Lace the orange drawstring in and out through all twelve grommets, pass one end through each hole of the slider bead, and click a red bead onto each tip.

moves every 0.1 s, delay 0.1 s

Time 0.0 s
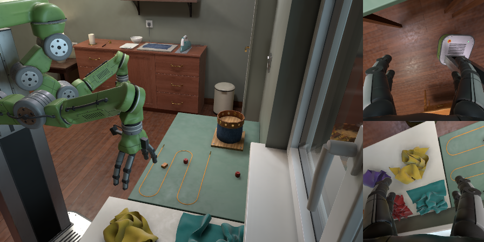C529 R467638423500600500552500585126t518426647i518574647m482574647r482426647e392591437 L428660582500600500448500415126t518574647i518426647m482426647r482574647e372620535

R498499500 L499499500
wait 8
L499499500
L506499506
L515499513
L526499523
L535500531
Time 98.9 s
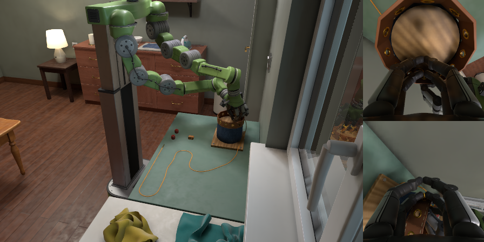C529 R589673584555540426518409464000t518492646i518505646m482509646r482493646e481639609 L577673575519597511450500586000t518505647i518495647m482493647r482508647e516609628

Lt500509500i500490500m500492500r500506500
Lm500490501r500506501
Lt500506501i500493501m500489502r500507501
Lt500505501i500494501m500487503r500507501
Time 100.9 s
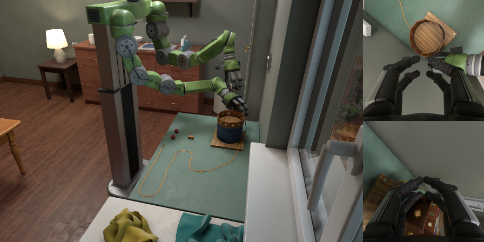C529 R589673585555540426518409464000t518494647i518507648m482510647r482492646e481639609 L574634588517591463476540588014t518515647i518485647m482485647r482514647e511616649

Rm500496500 L521494559483513493500
Rt500503499i500496499m500500499r500499500e501498500 L519501559485512492500e502526544
Rt500506498i500491497m500496498r500504498e501497500 L515505558486510492500e500526540
L510508552488509493500
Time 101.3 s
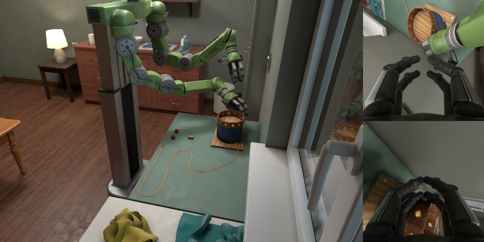C529 R589673584555540426518409464000t518494647i518507648m482508646r482493647e481639609 L582632611518578440496561579014t518515647i518485647m482485647r482515647e512626668

Rm500496498r500505498 L505509543491507494500
Ri500492496 L501507528494505496500
Rt500505497i500493496 L499503512
L499501502
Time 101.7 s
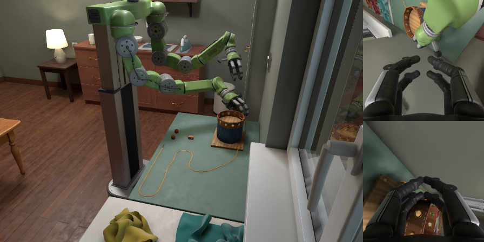C529 R589673585555540426518409464000t518495647i518506648m482507646r482494646e481638609 L584635627518569430508570571014t518515647i518485647m482485647r482515647e510633680

Rt500504498
Rt500504498i500493497m500496499
L498499499500500499500
Rt500503498i500494497
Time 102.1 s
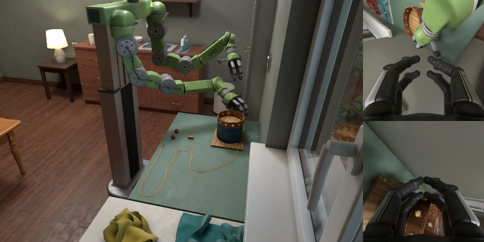C529 R589673584555540426518409464000t518495647i518507647m482507646r482494646e481638609 L585635627517569430508570571014t518515647i518485647m482485647r482515647e510634680

Lt500506502i500494502m500494502r500506502
Lt500520505i500478505m500478505r500522505
Lt500536505i500463504m500457504r500537504
Lt500548499i500456501m500453500r500544501
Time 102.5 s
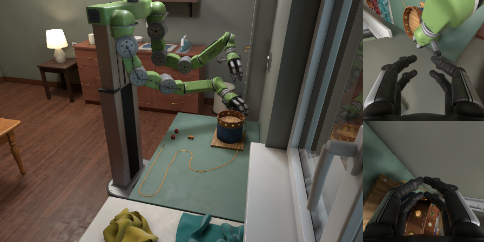C529 R589673585555540426518409464000t518494647i518506647m482507646r482494646e481638609 L584635626518569430508570571040t518528651i518473650m482472650r482528650e509634680

Rt500503498 L499499500i500462496m500466496r500538496
Lt500522494i500475494m500479494r500525494
Ri500495498 Lt500508497m500489496
Lt500504498m500494498
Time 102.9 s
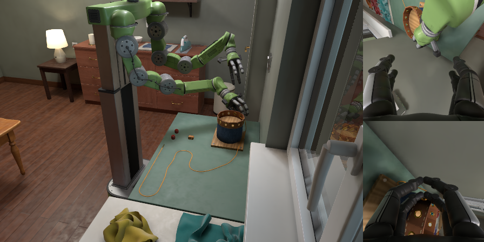C529 R589673585555540426518409464000t518494646i518506647m482507646r482494646e481638609 L585635627518569430508570571122t518570648i518432649m482432649r482569649e509634680

hold
Lt500502500i500499500r500501500
Lt500501500
Rt500503499i500496498
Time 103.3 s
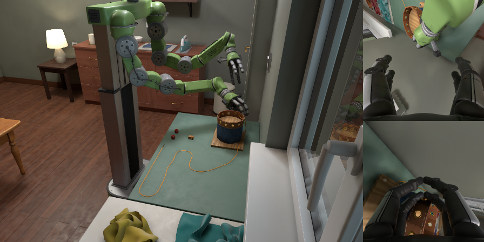C529 R589673585555540426518409464000t518494646i518506647m482507646r482494646e481638609 L585635627518569430508570571126t518575647i518426646m482426646r482574646e509634680

Lt500499500
Rr500503499
hold
R500500500t500502498 Lt500496500i500505500m500505500r500495500
R504500502 Lt500490500i500510500m500510500r500490500
R507499504r500504498 Lt500489500i500512500m500512500r500488500
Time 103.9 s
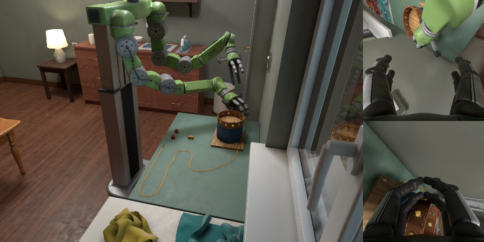C529 R589673585555540426518409464000t518494646i518506647m482507646r482494646e482638609 L585635627518569430508570571126t518573647i518427647m482427647r482573647e509634680

R508499505 Lt500490500i500511500m500511500r500489500
R507499505501499499500 Lt500493500i500511500m500511500r500489500
R503498504502496496500m500497498 Lt500494500i500511500m500511500r500489500
R499496503504492493500 Lt500495500i500511500m500511500r500489500
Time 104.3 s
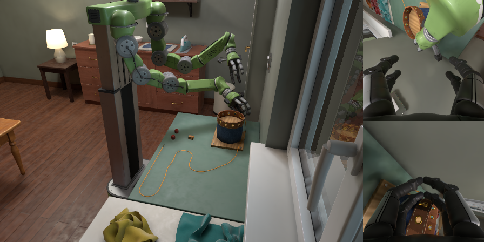C529 R593673587555540427518409464000t518493645i518506646m482507646r482494646e485636610 L585635627518569430508570571101t518559647i518442647m482442647r482558647e509634680

R495495502505490491500 Lt500494500i500511499m500511499r500489499
R494494502506489490500m500497499 Lt500493500i500512494m500512494r500488494
R495494503506489489500r500503499 Lt500492499i500512489m500512489r500488489
R496494503506488489500 Lt500491498i500513485m500513485r500487485
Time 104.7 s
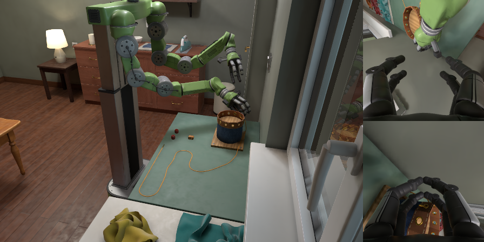C529 R593672588568538437513409459000t518493645i518506646m482507646r482494646e476642607 L584635627518569430508570571079t518552647i518456645m482457645r482544645e509634680

R496494503505488490500 Lt500491494i500511489m500511489r500489489
R495494503505489490500 Lt500491491i500510494m500510494r500490494
R495494503506489489500 Lt500490489i500510499m500510499r500490499
R495495503506489489500 Lt500488489i500512500m500512500r500488500
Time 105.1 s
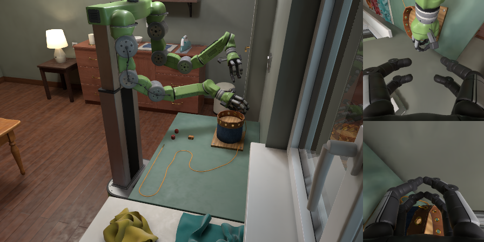C529 R592669590580533450508411454000t518493645i518506646m482507646r482494646e465647602 L585635627518569430508570571055t518541643i518470631m482470631r482530631e509634680

R495494502506489489500 Lt500490493i500511500m500511500r500489500
R495494503506488490500 Lt500492497i500505500m500505500r500495500
R494493502506487492500 Lt500493499i500503500m500503500r500496500
R493493503507487493500 Lt500490500
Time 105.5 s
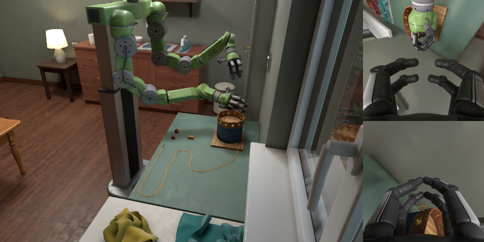C529 R591667592592523468502416446000t518493645i518506646m482507646r482494646e457650598 L584635627518569430508570571027t518527631i518483631m482484631r482517631e509634680

R492493502507486494500 Lt500499499i500503499m500503499r500497499
R491492502507486495500 Lt500498498i500506497m500506497r500494497
R491492502507486495500 Lt500497500i500501500m500501500r500501500
R492492502507487495500 Lt500497500i500501500m500501500r500499500
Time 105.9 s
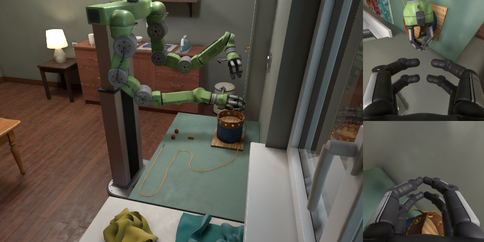C529 R588664594598517488507421439000t518493645i518506646m482507646r482494646e450649595 L584635626518569430508570571019t518521630i518486630m482486630r482513630e509634680

R493492501507488495500m500496498 Lt500496499i500502499m500502499r500498499
R493492500506489495500m500496499 Lt500497501i500498501m500498501r500502501
R493490505506485496500r500504499 Lt500497501
R492487507506482498500i500497498
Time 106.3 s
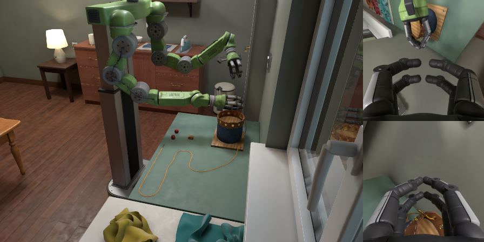C529 R586662594599513502511426434000t518493645i518506646m482507646r482494646e447647594 L584635627518569430508570571013t518517629i518488629m482488629r482512629e509634680

R492486506505482501500r500504498
R493489504503483504500r500504498
R493489503502484505500i500497499
R493491503502484506500
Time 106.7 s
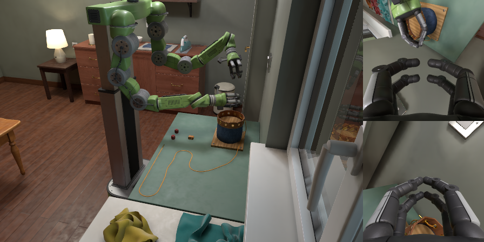C529 R583657596595512527528431433000t518493645i518506646m482507646r482494646e447654592 L585635626518569430508570571013t518515631i518485631m482485631r482515631e509634680

R494491503503484506500
R494492503503484506500
R495491503502485507500
R496492503501486509500
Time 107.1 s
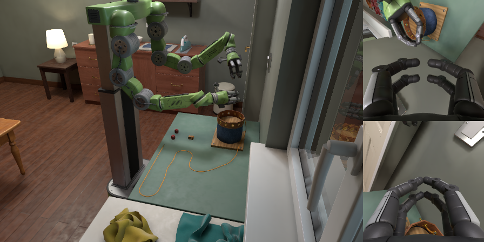C529 R580654598586518548547436439000t518493645i518506646m482507646r482494646e452652589 L584635626518569430508570571013t518515631i518485631m482485631r482515631e509634680

R498491504500486510500
R499491505498487511500
R500492505498488511500 L499500499
R500492505498488512500 L498502498499501500500
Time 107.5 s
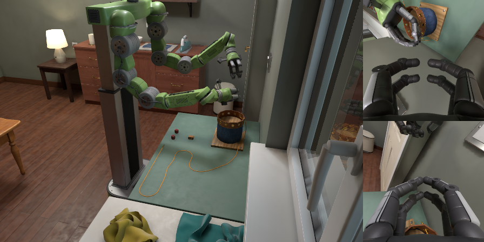C529 R579651600573528563565444449000t518493645i518506646m482507646r482494646e461647585 L584635626518569430508570571013t518515631i518485631m482485631r482515631e509634680

R500493504498488512500 L498504496497503500500
R500492504497488512500 L497506495496505499500
R500493505497489511500 L497508494495505499500
R500492505498489511500 L496510493494506499500
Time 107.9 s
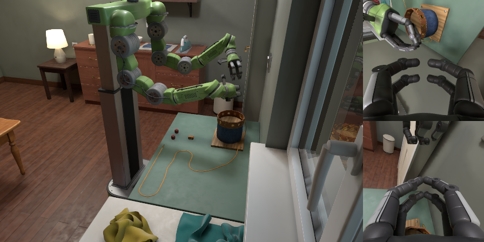C529 R579649602556540573581455463000t518493645i518506646m482507646r482494646e472640581 L584636625516566427511572568013t518515631i518485631m482485631r482515631e509635681

R500491502499490512500 L495512490492507498500
R499491497499493514500 L495514488491509498500
R498492485502501516500 L495516487490509498500
R496493473505511519500r500503498 L495516487489509497500
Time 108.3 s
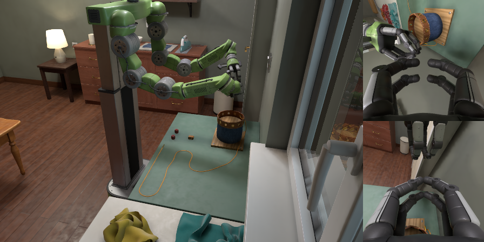C529 R579646603538550578592469475000t518493645i518506646m482507646r482494646e483630578 L583641621509558419519578559013t518515631i518485631m482485631r482515631e508639681

R496494466508518523500 L494517486488509497500
R497495467510521525500 L494517486487509497500
R500497472511523526500i500496498 L494517486487508497500
R504500478512523525500i500496499 L495516487488507497500
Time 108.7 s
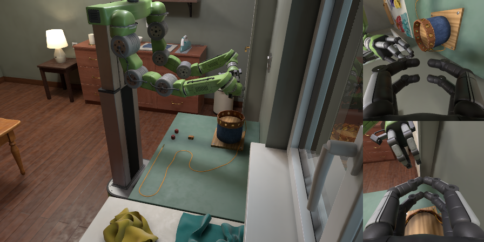C529 R578644591538553576589501454000t518493645i518506646m482507646r482494646e484625573 L581648615500544410529586542013t518515631i518485631m482485631r482515631e507643681

R507503487512523525500 L496514488490506497500
R509506494513524524500r500504499 L497511489491505498500
R511508502514524524500 L496510490493504498500
R512510508514524523500 L496508490494503499500
